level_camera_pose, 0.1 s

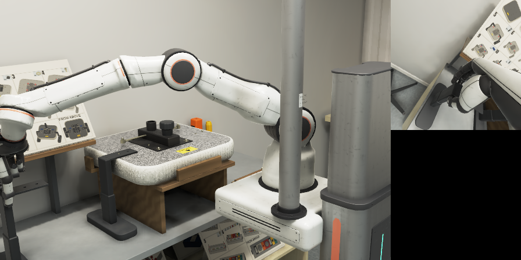R -544 502 1163, 0 100 0, -66 0 76, 43, tips 21 34 176, 34 99 178, 8 99 178, -14 57 87, -30 57 79. Base. Camera 748, -1 27 96, 100 3 0
R364625541500600500434500576043t500500500i500500500m500500500r500500500l500500500 B500500500

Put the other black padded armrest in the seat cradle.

R364625541500600500435500576029t504540487i498478494m499479492r500501496l500501497
